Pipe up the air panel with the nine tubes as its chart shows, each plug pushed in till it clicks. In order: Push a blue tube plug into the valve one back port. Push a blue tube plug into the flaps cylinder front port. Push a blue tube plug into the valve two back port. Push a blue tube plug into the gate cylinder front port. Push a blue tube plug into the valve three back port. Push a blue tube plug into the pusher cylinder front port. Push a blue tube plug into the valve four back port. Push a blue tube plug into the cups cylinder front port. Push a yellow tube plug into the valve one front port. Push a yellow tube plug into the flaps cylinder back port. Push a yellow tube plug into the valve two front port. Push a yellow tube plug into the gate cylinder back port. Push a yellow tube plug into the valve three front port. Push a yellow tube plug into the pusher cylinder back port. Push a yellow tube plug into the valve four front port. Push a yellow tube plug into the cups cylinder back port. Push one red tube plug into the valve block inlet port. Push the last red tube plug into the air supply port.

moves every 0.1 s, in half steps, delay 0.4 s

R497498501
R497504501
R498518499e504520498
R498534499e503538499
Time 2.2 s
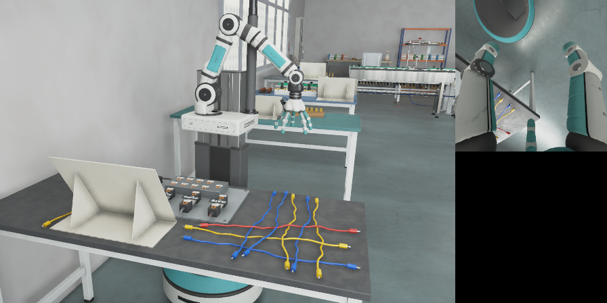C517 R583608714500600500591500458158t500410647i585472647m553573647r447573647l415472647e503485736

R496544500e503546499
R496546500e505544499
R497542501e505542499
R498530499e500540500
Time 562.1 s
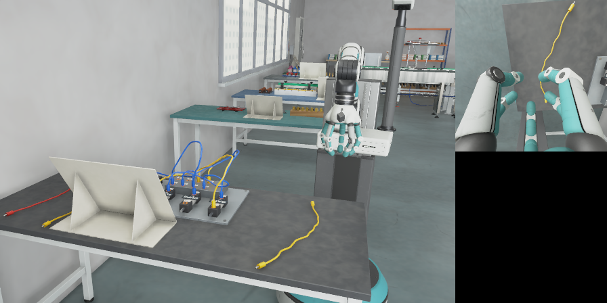C517 R591587546497600492473507596053t500466646i533489647m520528647r480528647l467489647e625519648

R495528536512400500500t500511501i488504500m493490500r507490500l511504500
R495528536513400498500t500511500i488504499m493490499r507490499l511504499
R496526535511402497500t500505500i494502499m496494499r504495499l506502499
R496526535510402494500t500505499i495502499m497496499r504495499l506502499
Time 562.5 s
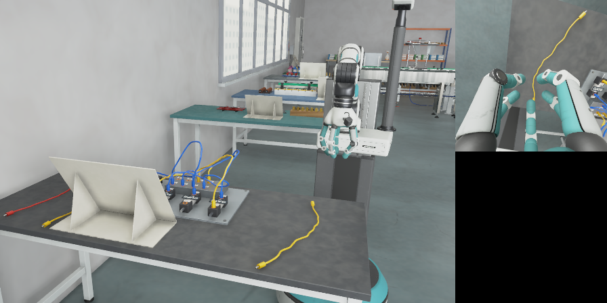C517 R590591550498600497435501576037t500474646i525492647m515521647r484522647l475492647e624518649

R495526536511400493500t500504498i495502497m497495497r503496497l505501497
R495528536512400491500t500501500i499500500m500499500r500500501l501500500
R496528535512402488500t500501501i499500501m500500501r501499501l501500501
R496528535511402485500t500505497i493502496m496494496r504494496l507502496
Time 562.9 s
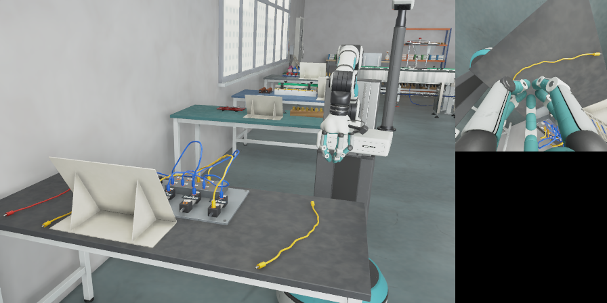C517 R590596557499600504402498519015t500485647i514495647m509512647r490513646l485495647e624518649

R495542541513402482500t500501500i499500500m500499500r501499500l500500501
R493562547517402480500l500500501
R493584552519420479500i501500501m501501501r500500501
R493600552521446480500t500501500
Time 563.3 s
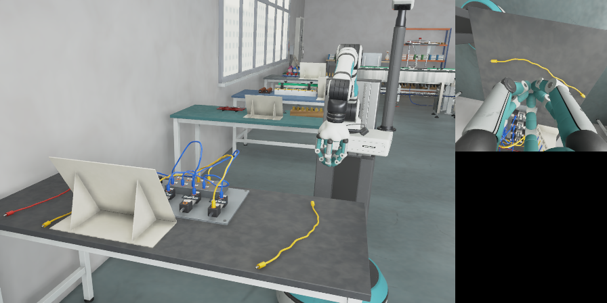C517 R589604565500599513421508439011t500487647i512496647m508510647r492511647l488496646e623517650

R494594545515470486500
R494574534507488492500
R499544522
hold
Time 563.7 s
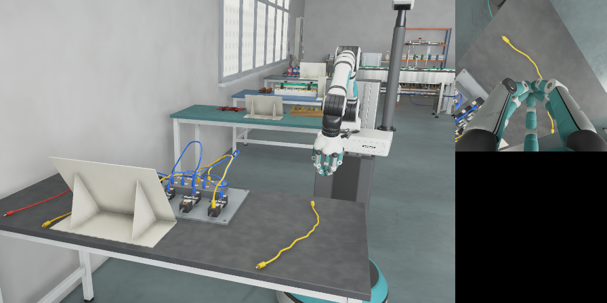C517 R588619576503596527476527407010t500487647i512496647m507510647r492510647l488496647e620522646

R500500504
hold
hold
R501518505
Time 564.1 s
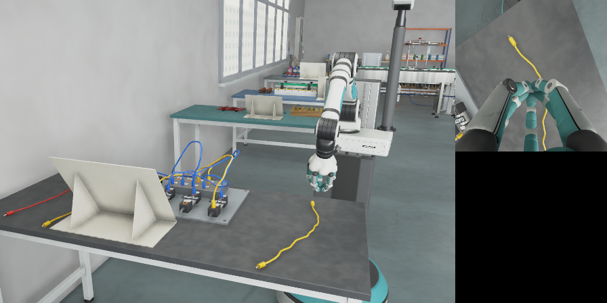C517 R587633581505595532487533406009t500487647i512496647m508510647r493510647l488496647e618525644

R504548514
R504572521
R505586524
R506586522
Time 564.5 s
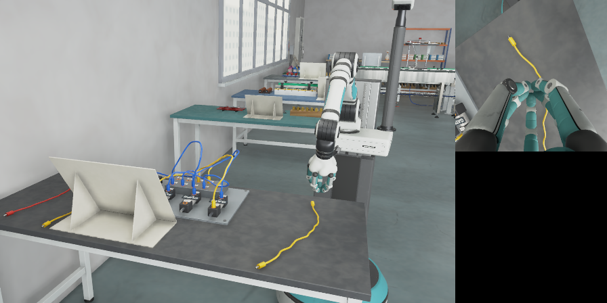C517 R587635582505595532486532406009t500487647i512496647m508510647r493510647l488496647e618525644

R506578522
R504564516
R501552510
R500530521499502502500
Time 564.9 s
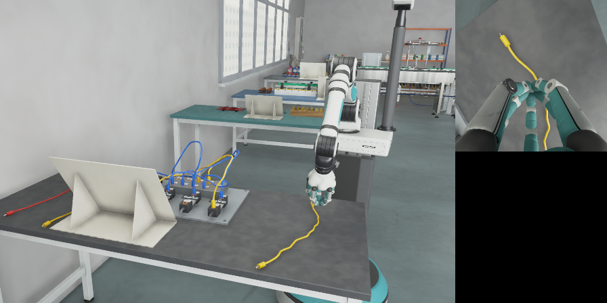C517 R588651586505594532486533407009t500487647i512496647m508510647r493510647l488496647e617529641

R500510544499504502500
R499500564500506500500
R499500578500508500500
R498500582500508500500
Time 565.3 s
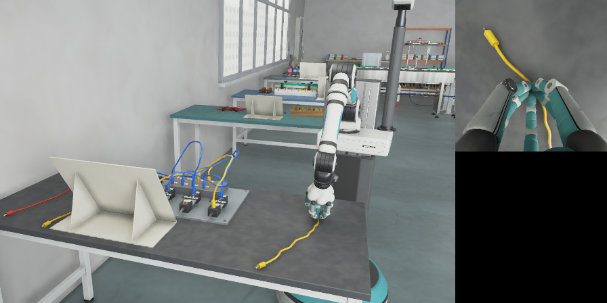C517 R589665589505594532486533407009t500487647i512496647m507510646r493510647l488496647e615535638

R497500584501508498500
R497500584501508498500
R500500583500508500500
R500500583500508500500
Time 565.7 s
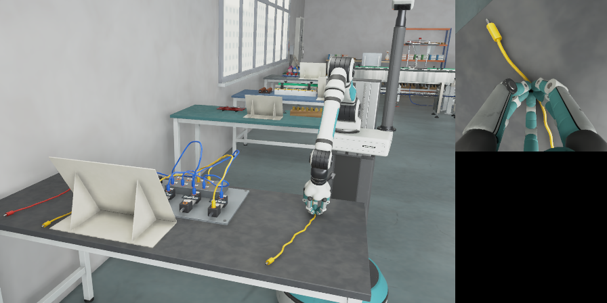C517 R589665604506595531481532407009t500487647i512496647m507510646r493510647l488496647e614528644

R497500584503508499500
R499500578503508499500m500501501
R499500564500506500500
R500500544500504500500r501500500
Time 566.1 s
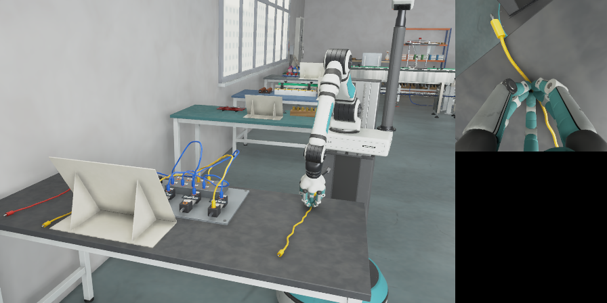C517 R589665622508595530475532408009t500487647i512496647m507510646r493510647l488496647e612521652

R500500521
hold
hold
hold
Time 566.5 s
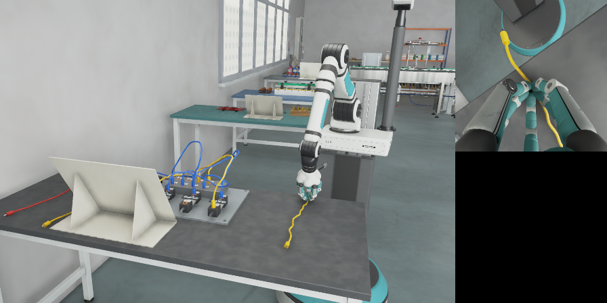C517 R589665635510595530471532410009t500487647i512496647m507510647r493510647l488496647e611517658

R499496502t500500499
R499490502t500496500i503499500m503505501r498504500l496499500
R499486502t500493500i507498500m505508501r496507500l493498500
R500480504t500490500i510497500m506509500r494508500l490497500
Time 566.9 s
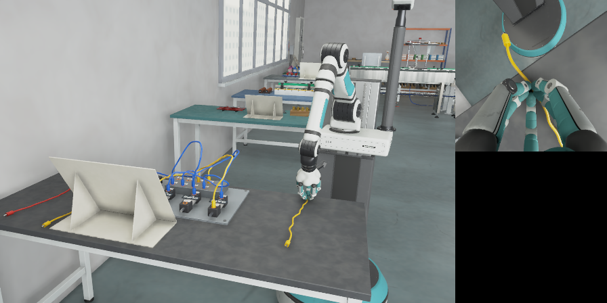C517 R589665636510595531471532410009t500487647i512496647m507510647r493510647l488496647e611517658

R503472511499502502500t500489500i511496500m507509500r493509500l489496500
R508468526496504502500t500491500i510497500m506507499r494508500l490497500
R516478551492506502500
R524492574488510505500
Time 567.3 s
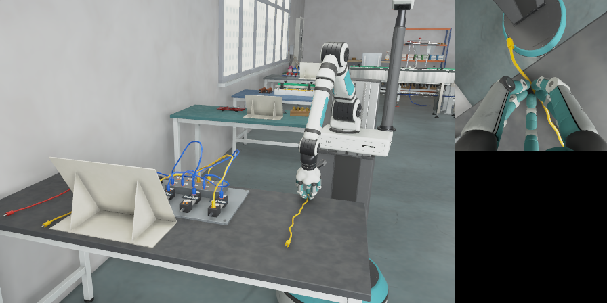C517 R589662636510595531471532410022t500481647i517494646m511516647r490515647l483494647e612515659

R529502582485512505500
R528508579486510504500
R521522563491506504500
R513532542496504502500
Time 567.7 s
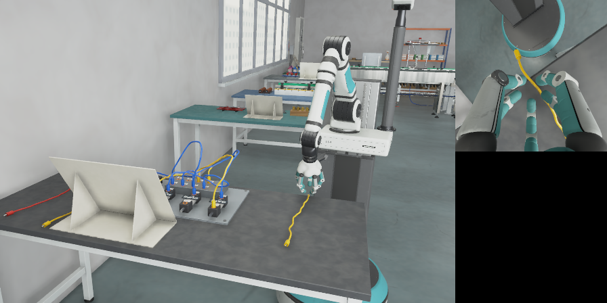C517 R592658646509597525465526410040t500472647i527491646m517523646r484523647l473492647e616507669

R507522520
hold
R501500503
hold
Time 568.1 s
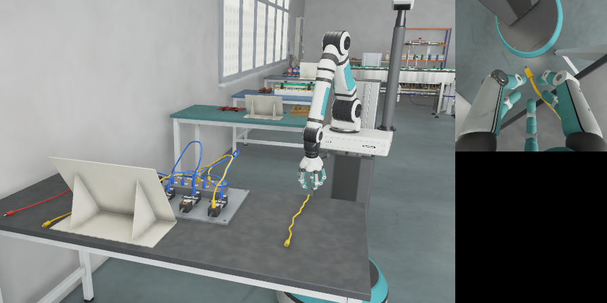C517 R597663659508598517460518410041t500472647i527491647m517523646r484523647l473491647e615505674

R501498503
hold
R496506502493496496500
R487516502485488489500
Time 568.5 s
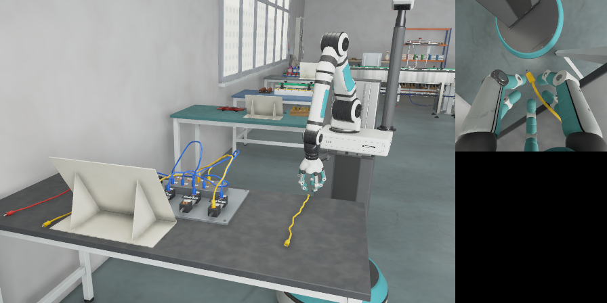C517 R597664660508598517459519410041t500472647i527491647m517523646r484523647l473491647e614506674

R481524505481482484500
R483526509479480485500
R490528513478480487500
R497530512482484492500
R506534510489490496500
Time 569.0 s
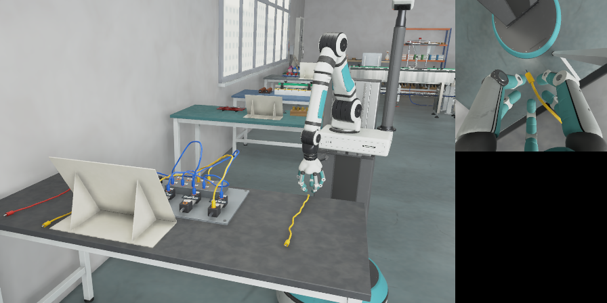C517 R596666660512599511466514407041t500472647i527491647m517523646r484523647l473491647e609508674

R511534509
R513534505
R510524503
R505510503
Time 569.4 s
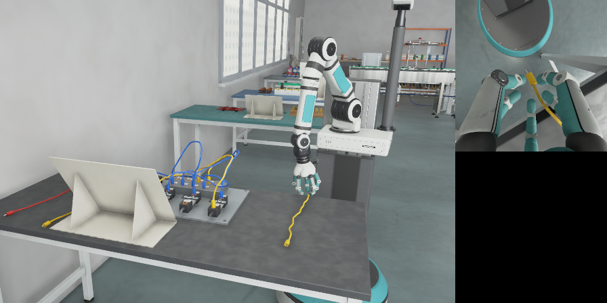C517 R594673662520598499479503402041t500472647i527491647m517523646r484523647l473491647e599513675

hold
hold
hold
hold
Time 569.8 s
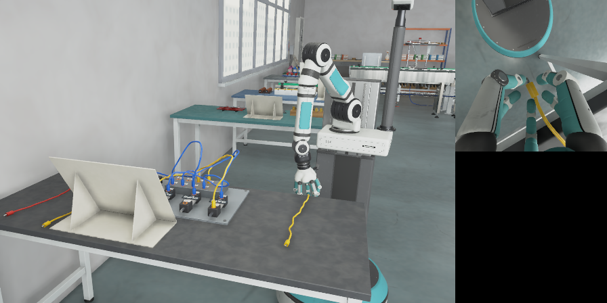C517 R597679662520598498480502402041t500472647i527491647m517523646r484523647l473491647e595517672

hold
R502500501
hold
hold
R500500500
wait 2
R500496500
R501494498
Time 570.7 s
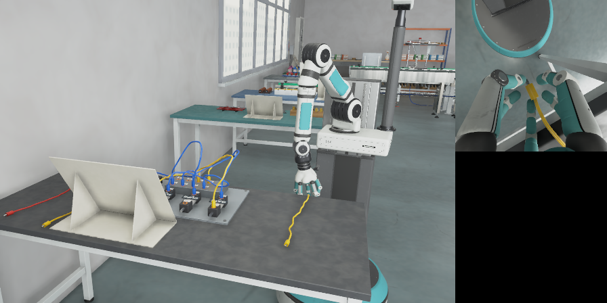C517 R597680662520598498480502402041t500472647i527491647m517523646r484523647l473491647e595517672

hold
hold
hold
Rt500504500i497501500m498498500r502497500l504501500
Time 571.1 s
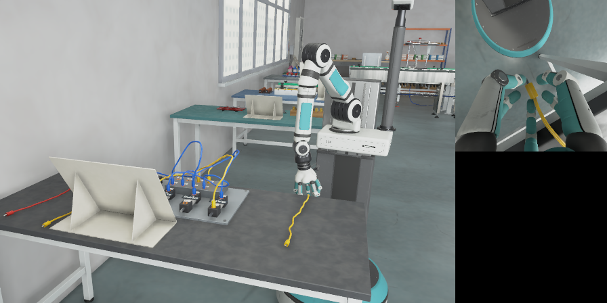C517 R597679662520598498480502402041t500472647i527491647m517523646r484523647l473491647e595517672

Rt500505500i495501500m497497500r503496500l506502500
Rt500505500m497497500r503496500
Rt500505500i495501500m497496500r503496500l506502499
Rt500505500i495502500m498496500r503496500l506502499
Rt500505500i495502500m497496500r503495500l505502500
Rt500505500i495502500m497496500r503495500l504501500
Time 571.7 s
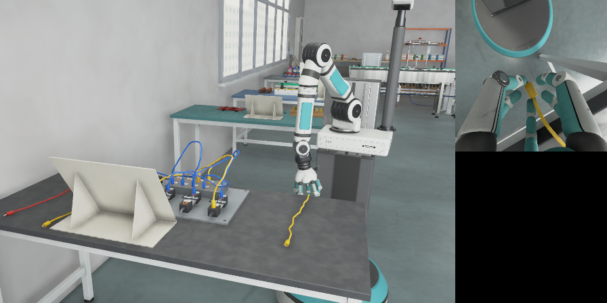C517 R597679662520598498480502402035t500476647i524492647m515521646r486521647l476493647e596517672

Rt500505500i495502500m497496500r503495500l505501500
Rt500506500i495502500m500499500r504495500l505501500
Rt500500499i495502500r501500499l505502500
Ri494502500l505502500
